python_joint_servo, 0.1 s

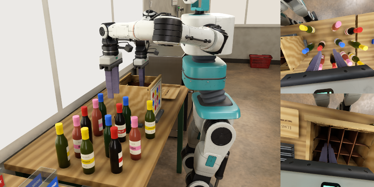R joints 103 35 -114 122 -89 71 -80, 355 -123 156, 0 0 -100, 26 97 0, 3. L joints 110 52 -108 103 -78 86 -147, 458 262 252, 0 -1 -100, 26 97 -1, 50. Torso joints 397. Base. Camera 284 1287 614, 6 -94 -34, -100 -5 -3
right.servo_j([1.804, 0.602, -1.991, 2.125, -1.550, 1.231, -1.403])
right.gripper.move(0.003)
left.servo_j([1.926, 0.909, -1.879, 1.794, -1.359, 1.499, -2.559])
left.gripper.move(0.050)
torso.move(0.397)
base.move(0.000, 0.000, 0.000)

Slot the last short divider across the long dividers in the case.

right.servo_j([1.762, 0.591, -2.016, 2.113, -1.606, 1.204, -1.386])
right.gripper.move(0.000)
